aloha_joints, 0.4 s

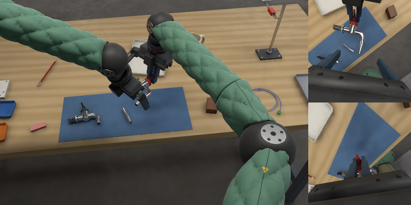R joints 92 -5 -89 59 102 -92 70, 825 300 139, -18 7 -98, -9 -100 -5, 12. L joints -36 134 32 126 92 -51 56, 689 278 182, 33 0 -94, -18 -98 -6, 110. Torso joints 630. Camera 184 -169 891, 54 39 -74, 57 -82 -2
[-0.634, 2.341, 0.558, 2.192, 1.603, -0.898, 0.982, 1.00, 1.602, -0.094, -1.551, 1.036, 1.775, -1.611, 1.218, 0.11, 0.630]

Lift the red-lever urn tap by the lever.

[-0.651, 2.339, 0.556, 2.187, 1.588, -0.879, 0.988, 0.66, 1.602, -0.096, -1.549, 1.031, 1.777, -1.614, 1.215, 0.00, 0.630]
